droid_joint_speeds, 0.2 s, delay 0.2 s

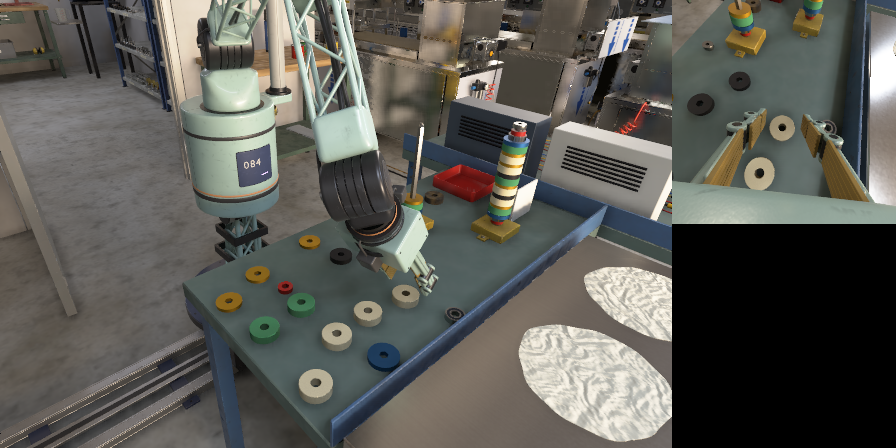R joints 19 58 86 36 60 37, 836 -91 65, -11 57 -82, 98 18 -1, 71. Torso joints 162. Camera 1252 -669 609, -63 58 -52, 67 74 2

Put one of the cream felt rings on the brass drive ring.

[0.00, 0.10, -0.04, 0.02, -0.05, -0.04, 0.60, 0.000]
